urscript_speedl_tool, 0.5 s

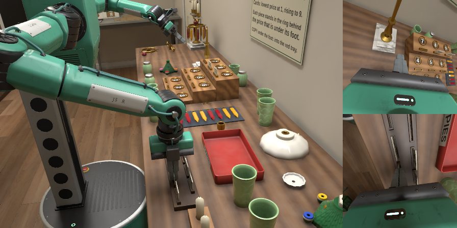R -27 512 634, 0 100 0, 99 0 12, 1. L 40 368 1604, 69 70 -16, 5 -27 -96, 0. Base. Camera 1313, -3 46 89, 100 6 0

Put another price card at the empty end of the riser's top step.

speedl(in_tool([-0.001, 0.002, -0.017, 0.00, 0.00, 0.00]), a=5) # right
rq_move(255) # right
speedl(in_tool([0.000, 0.000, 0.000, 0.00, 0.00, 0.00]), a=5) # left
rq_move(254) # left
set_base([0.000, 0.000, 0.000])
